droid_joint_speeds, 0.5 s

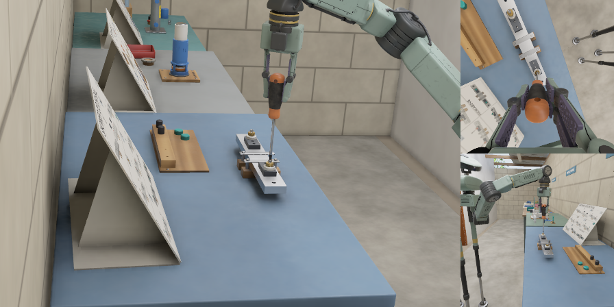R joints 65 121 -74 80 -60 108 139, 703 -142 235, 1 0 -100, -92 40 -1, 30. Torso joints 583. Base. Camera 1107 1437 681, -18 -92 -35, -98 17 7

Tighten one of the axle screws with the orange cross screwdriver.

[-0.05, -0.09, 0.13, -0.05, -0.11, 0.12, -0.73, 1.00, 0.001, 0.000, 0.000, 0.000]
